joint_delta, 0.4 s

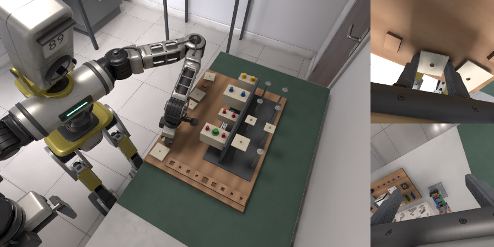R joints 150 36 -125 80 -47 104 -145, 420 -240 370, 0 0 -100, 0 100 0, 110. L joints 89 66 -98 132 93 -83 -86, 291 217 38, -15 -8 -99, 48 -88 0, 44. Torso joints 383. Base. Camera 671 -102 877, -37 41 -83, 74 67 0

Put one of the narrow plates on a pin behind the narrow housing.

R499505498511498492504500 L517508506503519489505493 T505 B500500500
